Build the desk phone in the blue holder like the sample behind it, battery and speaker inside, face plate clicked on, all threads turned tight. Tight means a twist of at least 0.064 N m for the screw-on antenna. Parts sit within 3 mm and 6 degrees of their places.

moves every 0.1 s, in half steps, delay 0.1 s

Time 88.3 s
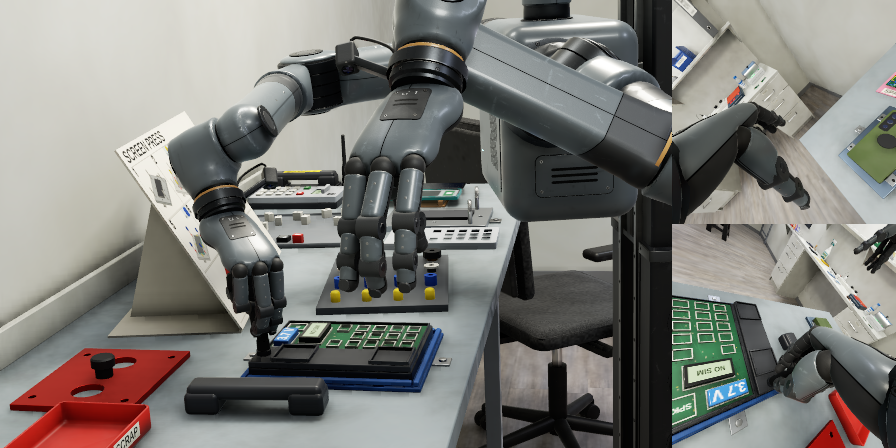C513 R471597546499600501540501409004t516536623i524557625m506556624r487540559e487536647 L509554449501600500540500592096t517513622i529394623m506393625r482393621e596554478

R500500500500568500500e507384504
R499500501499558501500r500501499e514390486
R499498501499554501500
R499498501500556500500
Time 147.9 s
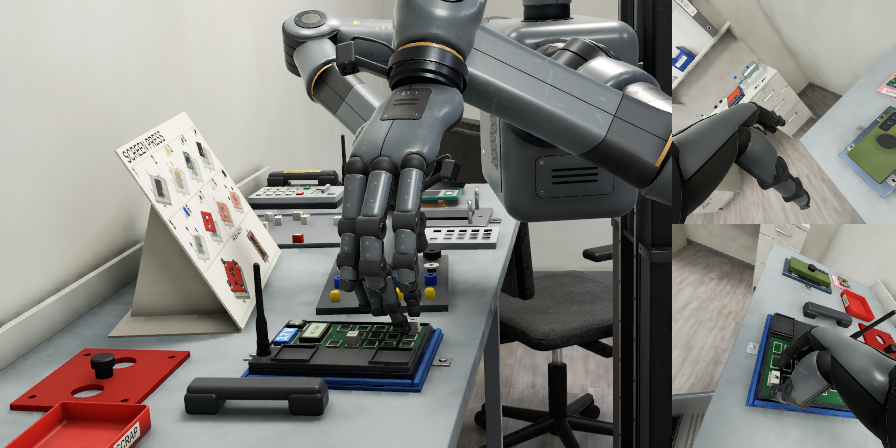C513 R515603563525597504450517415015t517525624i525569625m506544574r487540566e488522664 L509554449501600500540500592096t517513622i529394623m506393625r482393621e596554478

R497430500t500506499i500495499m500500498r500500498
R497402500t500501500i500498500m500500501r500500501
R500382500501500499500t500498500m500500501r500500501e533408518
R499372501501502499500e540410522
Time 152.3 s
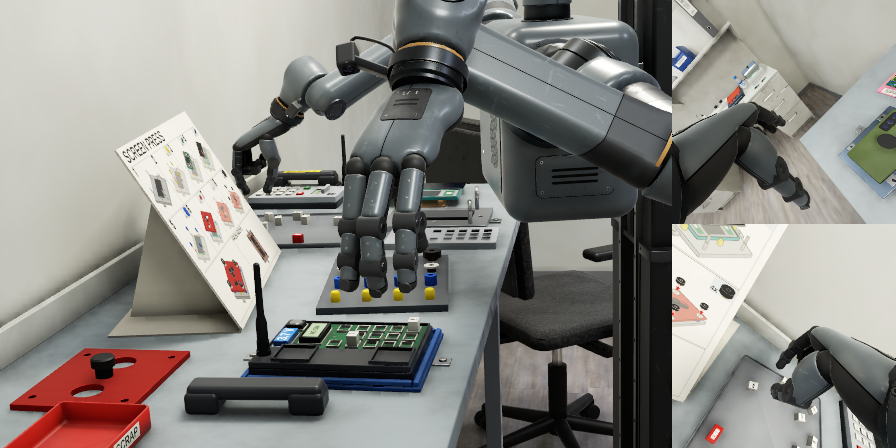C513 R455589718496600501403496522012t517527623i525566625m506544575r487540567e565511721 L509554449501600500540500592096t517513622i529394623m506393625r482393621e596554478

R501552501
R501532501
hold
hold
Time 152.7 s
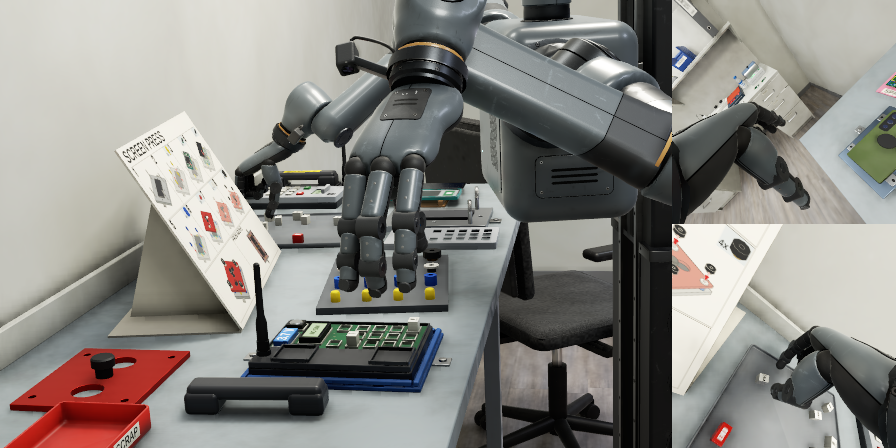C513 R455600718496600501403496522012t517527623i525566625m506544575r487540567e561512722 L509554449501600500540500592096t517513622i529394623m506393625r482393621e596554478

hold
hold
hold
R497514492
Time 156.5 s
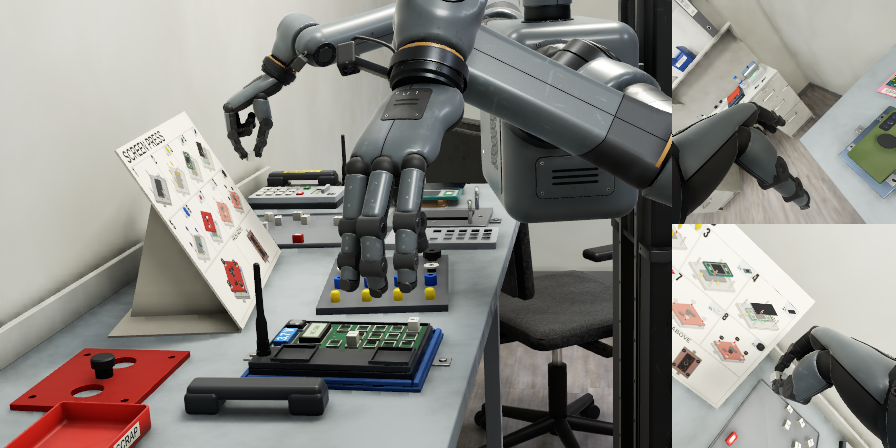C513 R455567698498600499400498491001t517533624i524557625m506544570r487540562e568510721 L509554449501600500540500592096t517513622i529394623m506393625r482393621e596554478

R505500378497436494500
R508500378499436493500
R512502377500434494500
R516502378500436494500
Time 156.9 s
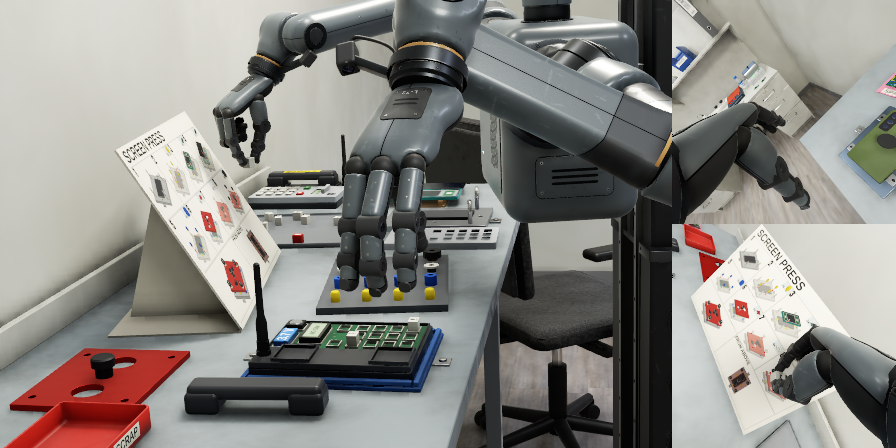C513 R456566672503600499416502446001t517533624i524557625m506544570r487540562e557509721 L509553449501600500540500592096t517513622i529394623m506393625r482393621e596554478

R522500378500436494500e422484482
R526500380500436494500
R532500382503436494500
R537502382503438494500
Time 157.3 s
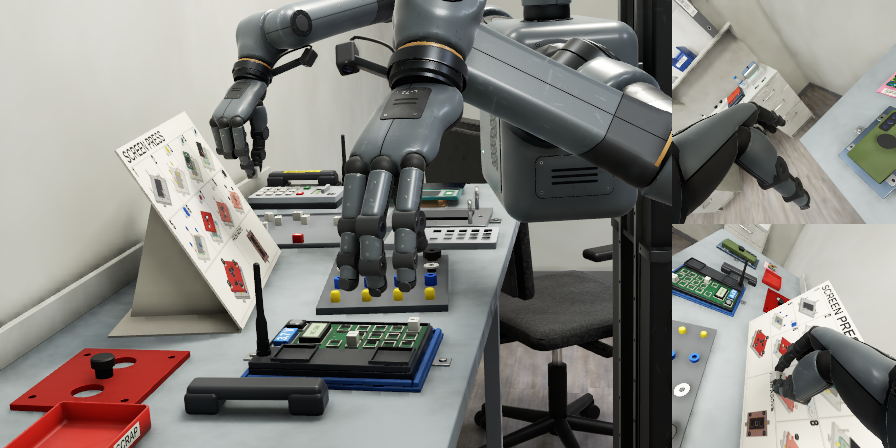C513 R461566646507600502450505413001t517533624i524557625m506544570r487540562e540506717 L509553449501600500540500592096t517513622i529394623m506393625r482393621e596554478

R543500382503438497500
R547500384503436497500e413490446
R554500385503436497500e415488436
R558500386503438497500e417494427
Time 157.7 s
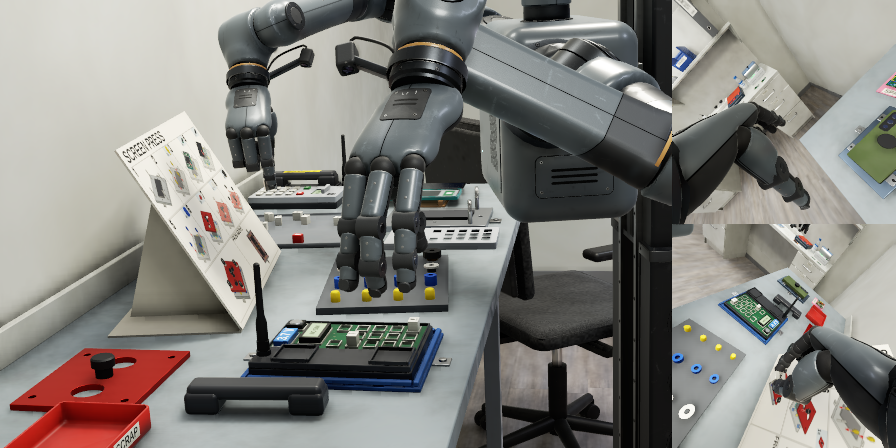C513 R470566620506599509496509401001t517533624i524557625m506544570r487540562e521504708 L509553449501600499540500592096t517513622i529394623m506393625r482393621e596554478

R563500388504438499500e420498419
R564498389504440499500e424502409
R567498389504440499500e430500394
R567502392503440500500e438504386
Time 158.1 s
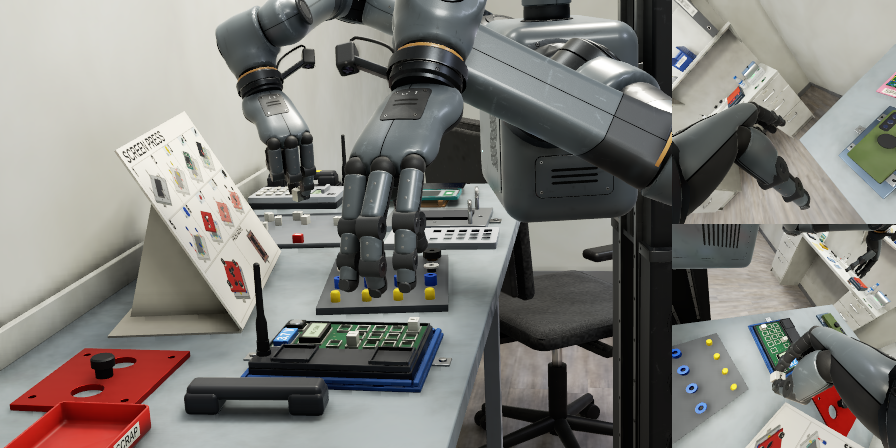C513 R483566596502599515541513410001t517533624i524557625m506544570r487540562e504504690 L509554449501600500540500592096t517513622i529394623m506393625r482393621e596554478

R563508399504444501500e450508383
R557516410504450501500e462512390
R545528432501460501500e474518410
R532540450500472500500e482522432
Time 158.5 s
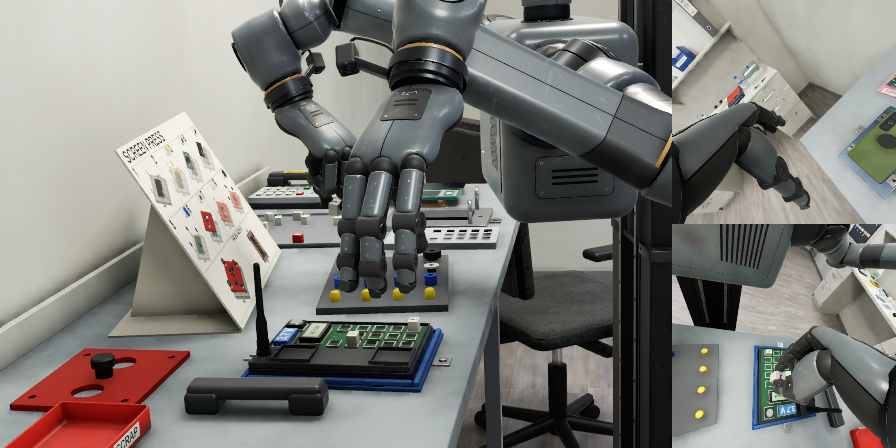C513 R497568574495598518574516435001t517533624i524557625m506544570r487540562e493505665 L509554449501600500540500592096t517513622i529394623m506393625r482393621e596554478

R520552469500482500500e488524452
R513556482500488500500e490528468
R507558490e491528480
R504560496499498501500e493526490
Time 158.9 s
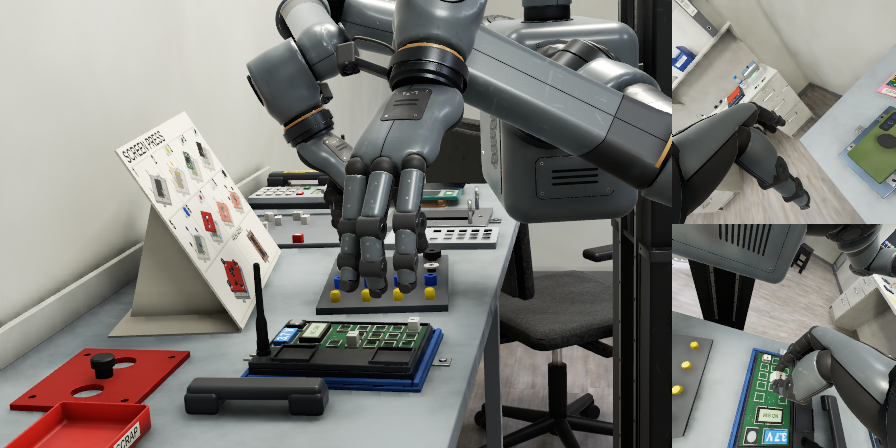C513 R502578566492598518584517448001t517533624i524557625m506544570r487540562e490510653 L509554449501600500540500592096t517513622i529394623m506393625r482393621e596554478

R503562500e494524492
R501560501e494526492
R499556501e496522493
R500548500
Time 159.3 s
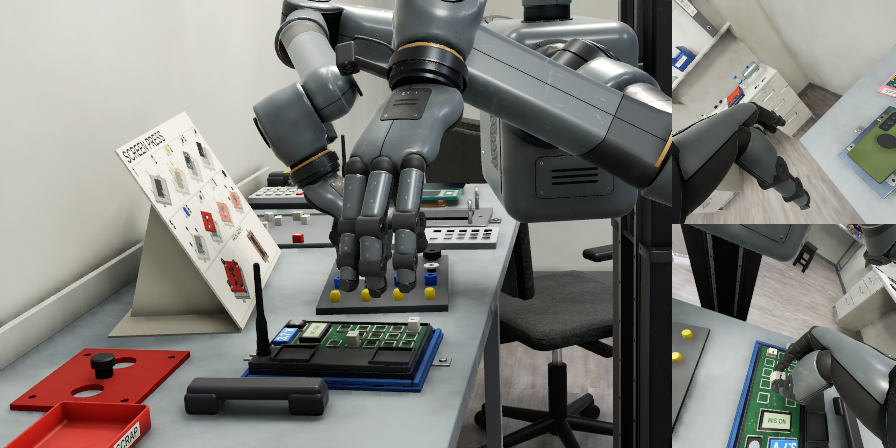C513 R502592566491598518584517448001t517533624i524557625m506544570r487540562e488516651 L509554449501600500540500592096t517513622i529394623m506393625r482393621e596554478

R501528501
R501510501
hold
hold
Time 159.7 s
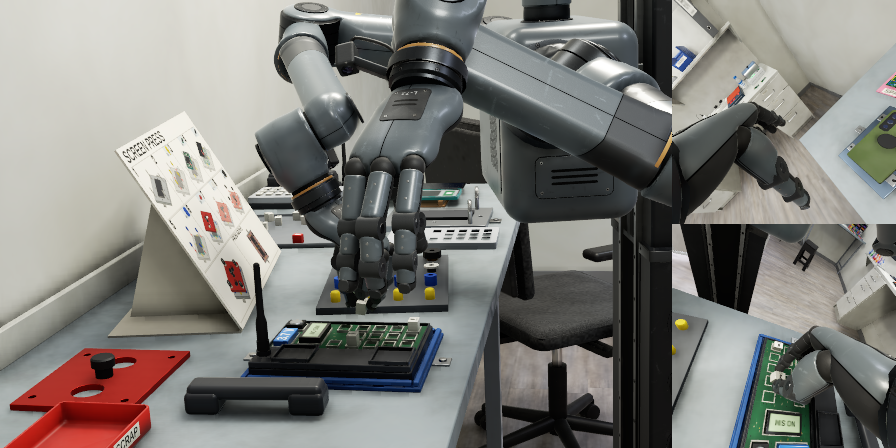C513 R502598566491598518584517448001t517533624i524557625m506544570r487540562e488519650 L509554449501600500540500592096t517513622i529394623m506393625r482393621e596554478

hold
R499512501499500501500
R499522504497502503500
R500522503497504503500
R499516501
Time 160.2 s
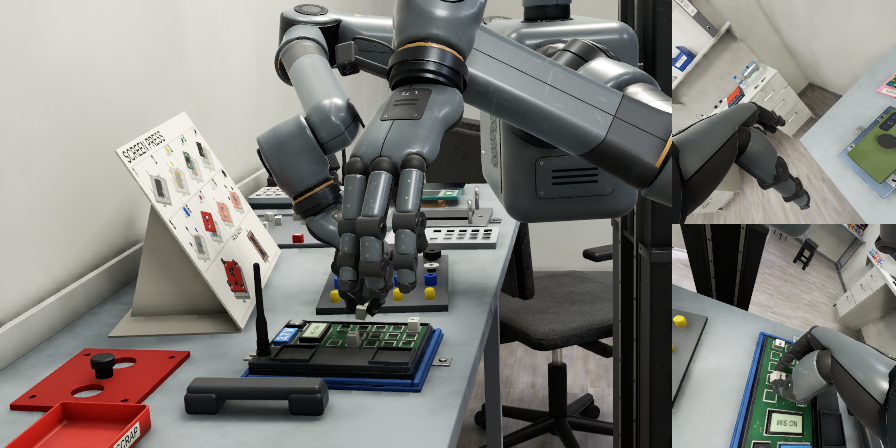C513 R502601566490598517583517448001t517533624i524557625m506544570r487540562e488520651 L509554449501600500540500592096t517513622i529394623m506393625r482393621e596554478

R501512499
R503510497
R501506496
R501504496
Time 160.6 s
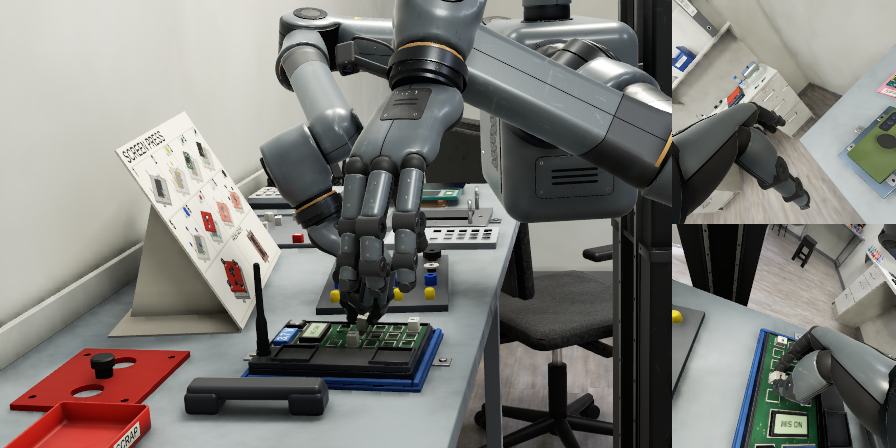C513 R502604566490598516583518447001t517533624i524557625m506544570r487540562e487521650 L509554449501600500540500592096t517513622i529394623m506393625r482393621e596554478

hold
R501500499
R501500499
Rt501502500m500500499
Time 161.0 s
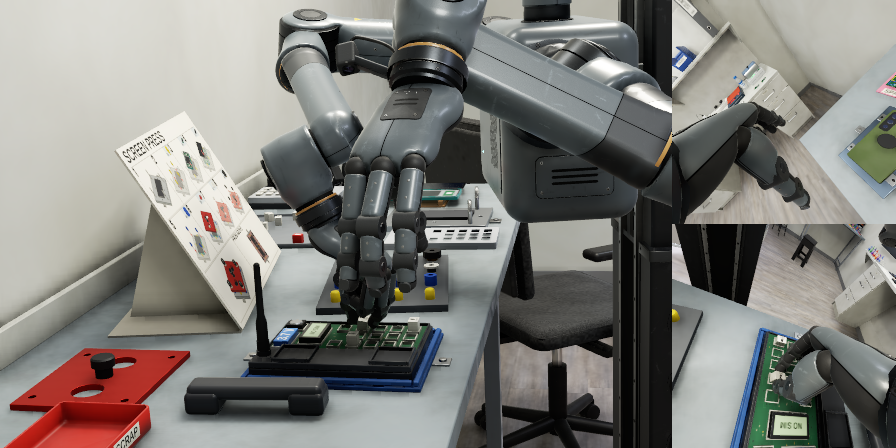C513 R502604565490598516583518446002t517532624i524557625m506544570r487540562e487521650 L509554449501600500540500592096t517513622i529394623m506393625r482393621e596554478

Rt500501500i500499500m500500499
Rt500499500i500501500m500500501
Ri500502500m500500501
Rt500498500i500503500
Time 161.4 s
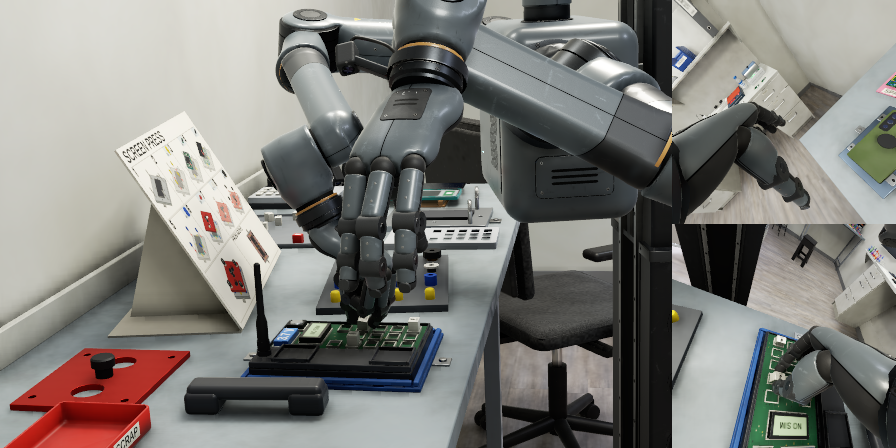C513 R502604565490598516583518447003t517531624i524557625m506544569r487540562e487521650 L509554449501600500540500592096t517513622i529394623m506393625r482393621e596554478

Rt500498500i500503500
Rt500496500i501507500r500500501
Rt500498499i501508500m500500503r500500503
Rt500499500i501508501m500500504r500500504
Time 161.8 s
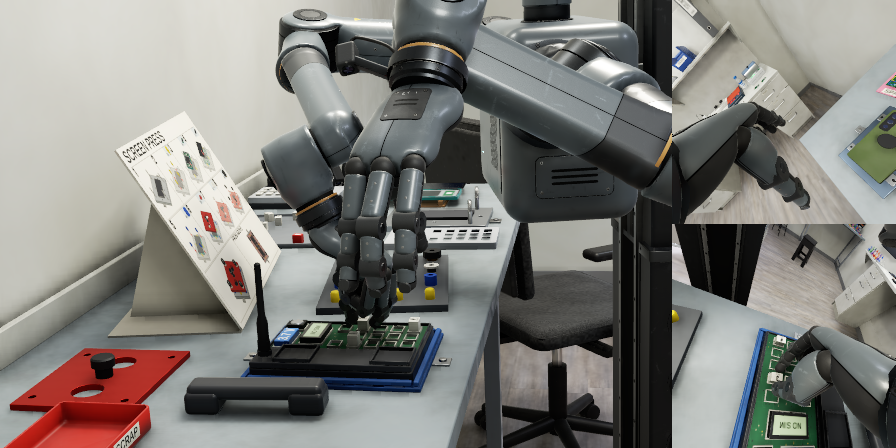C513 R502604565490598516583518447006t517529624i525560624m506544570r487540562e487521650 L509554449501600500540500592096t517513622i529394623m506393625r482393621e596554478

Ri500502500
Ri500499500m500500502r500500502
hold
Rm500500501r500500501
hold
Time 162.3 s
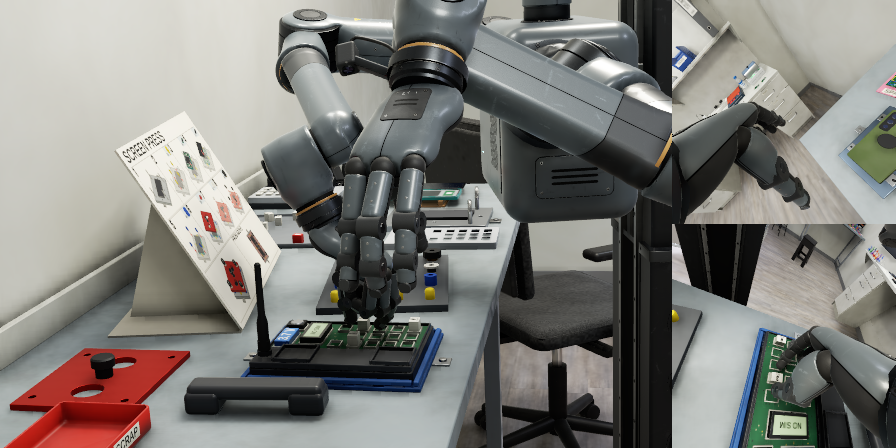C513 R502604565490598516583518447010t517528624i525565625m506544574r487540566e487521650 L509554449501600500540500592096t517513622i529394623m506393625r482393621e596554478

hold
R503488497
R504472496t500499500i500501500
R501452499e504470504
R499436507
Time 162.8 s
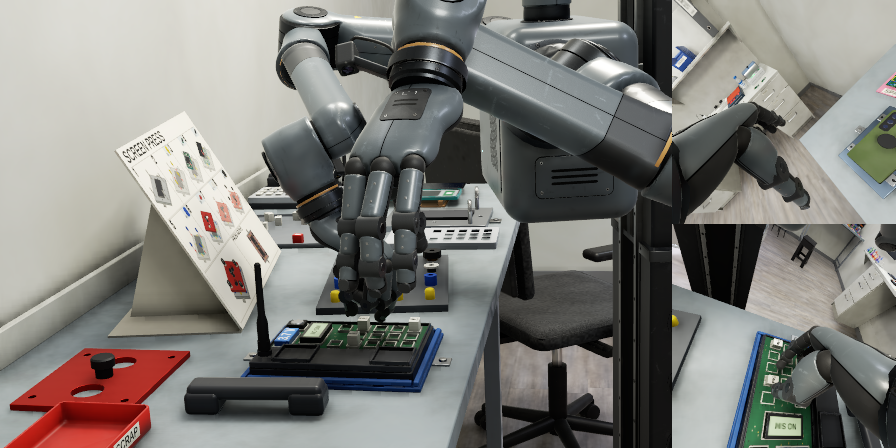C513 R503600564490598516583518447011t516527624i525565625m506544575r487540567e488520650 L509554449501600500540500592096t517513622i529394623m506393625r482393621e596554478

R492432542
R487444585499502499500
R480464615496502496500e524480619
R478486627496502496500e535488624
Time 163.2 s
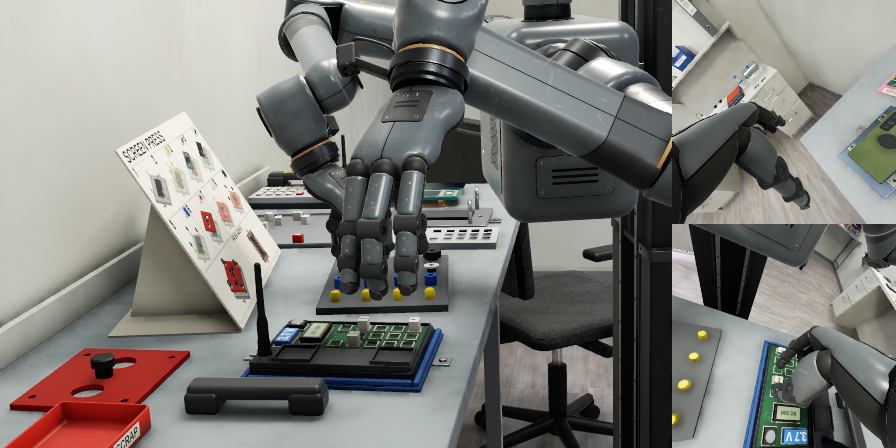C513 R501587576490598515582517446012t516527624i525566625m506544575r487540567e489513661 L509554449501600500540500592096t517513622i529394623m506393625r482393621e596554478

R478498630496502496500e545498623
R480500629499502496500e555502616
R478500630499502496500e565502608
R478502630499502496500e572502598
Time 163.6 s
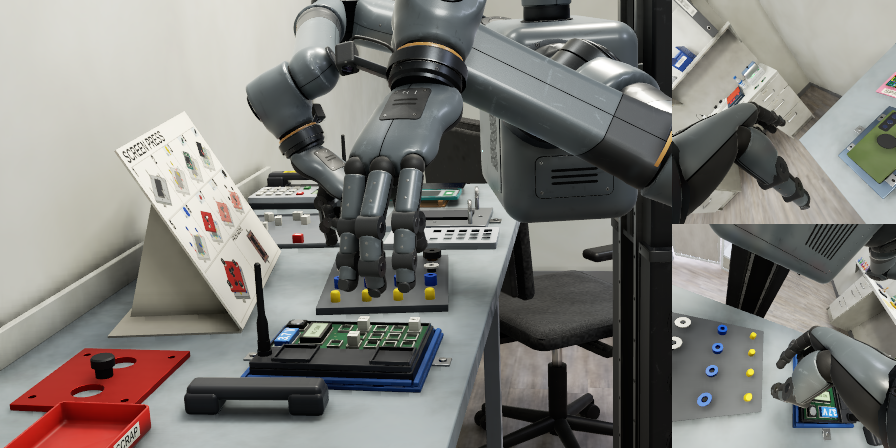C513 R496586603492599512582513444012t516527624i525566625m506544575r487540567e499512687 L509554449501600500540500592096t517513622i529394623m506393625r482393621e596554478

R478502630497502497500e578502588
R478502630496502496500e581500574
R477500629497502494500
R477500629499502496500
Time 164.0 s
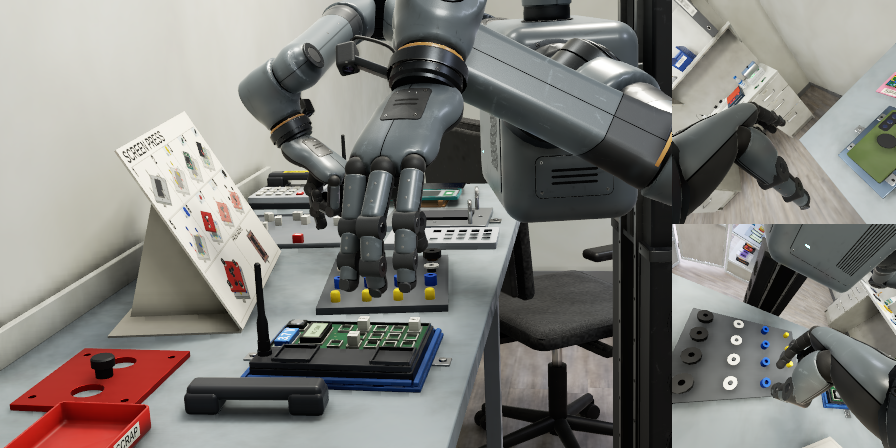C513 R491586631495600508581509442012t516527624i525566625m506544575r487540567e516512706 L509554449501600500540500592096t517513622i529394623m506393625r482393621e596554478

R477502629499502496500
R478502630499502496500
R477502632497502497500
R477502632497502497500e545496517
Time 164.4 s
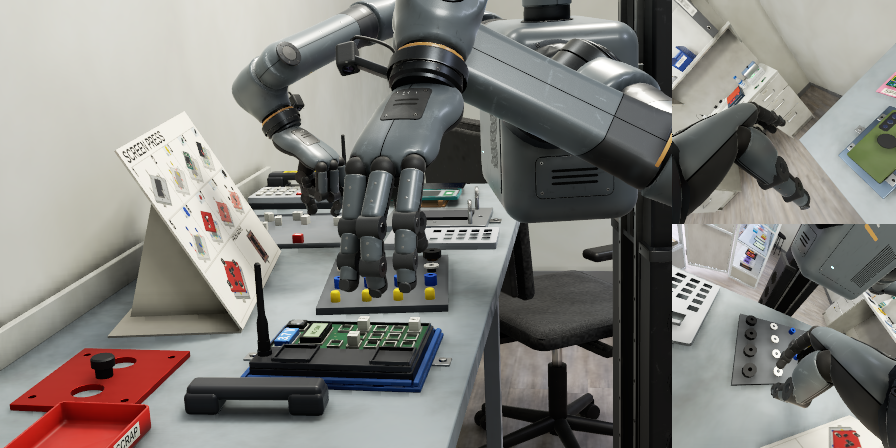C513 R487586658497600506580506441012t516527624i525566625m506544575r487540567e531513716 L509554449501600500540500592096t517513622i529394623m506393625r482393621e596554478

R477502632499502496500
R474500632499502496500
R477502632497502497500
R477502632497502497500
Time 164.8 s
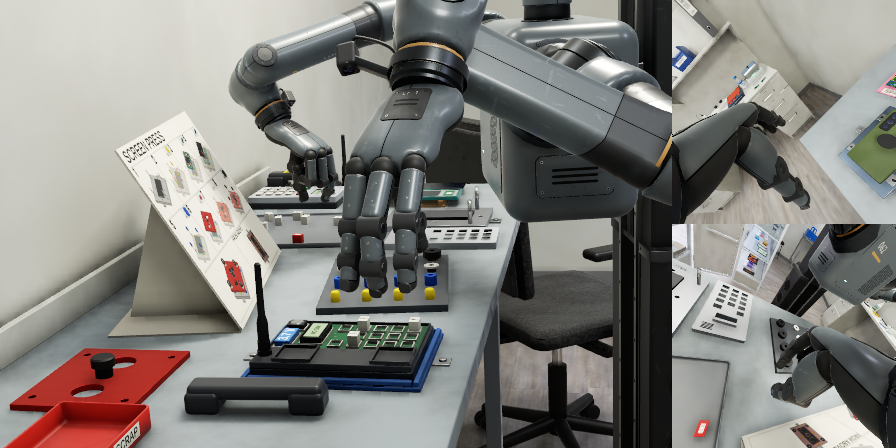C513 R482586686499600503580502439012t516527624i525566625m506544575r487540567e540513719 L509554449501600500540500592096t517513622i529394623m506393625r482393621e596554478

R476502633497502497500
R476502630497502497500
R476502630499502496500e466514492
R477504629500502497500e456516488
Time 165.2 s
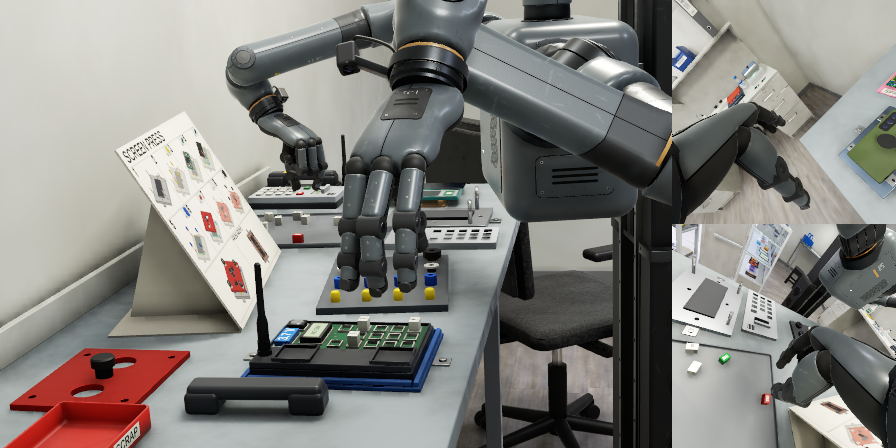C513 R477586713501600499578499438012t516527624i525566625m506544575r487540567e539515720 L509554449501600500540500592096t517513622i529394623m506393625r482393621e596554478

R478512619499502499500e446524483
R482524603499500499500
R486538576500500497500
R492548548
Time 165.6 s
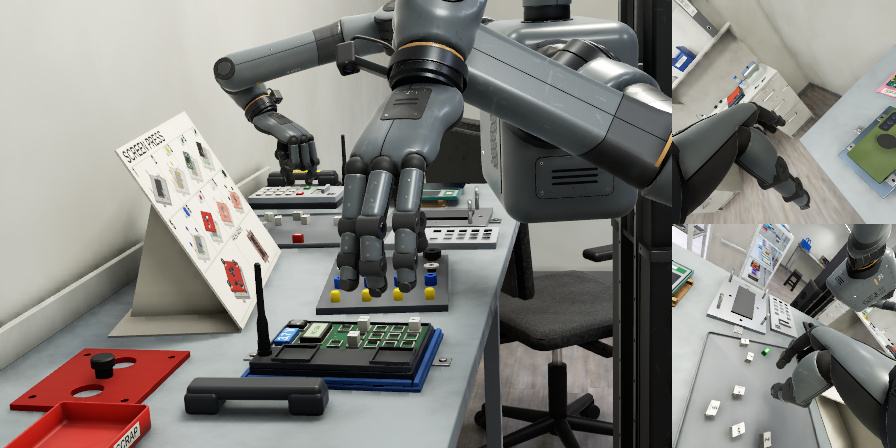C513 R473590737503600497578496437012t516527624i525566625m506544575r487540567e528520716 L509553449501600500540500592096t517513622i529394623m506393625r482393621e596554478

R495550526
R497546511
R500530503
hold
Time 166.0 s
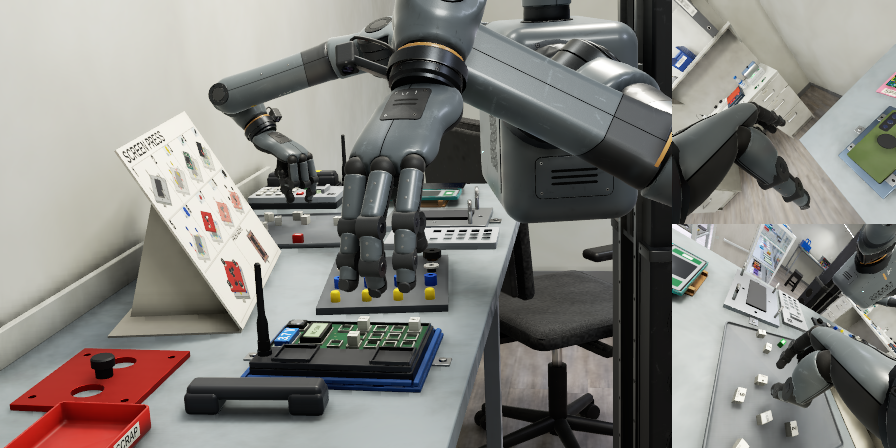C513 R472600742504600497578495437012t516527624i525566625m506544575r487540567e520528713 L509554449501600500540500592096t517513622i529394623m506393625r482393621e596554478

hold
hold
hold
R506514506
R511528511
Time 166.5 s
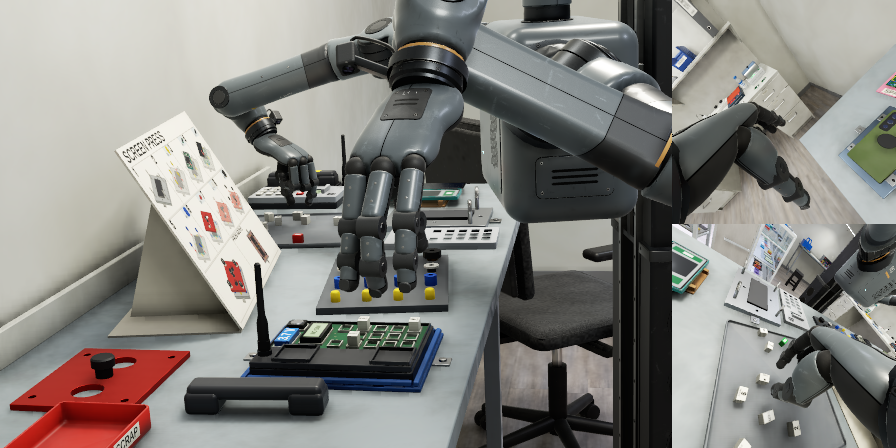C513 R472600742504600498578496437012t516527624i525566625m506544575r487540567e520529713 L509554449501600500540500592096t517513622i529394623m506393625r482393621e596554478

R511532511
R507528507
R503524503
R500520500
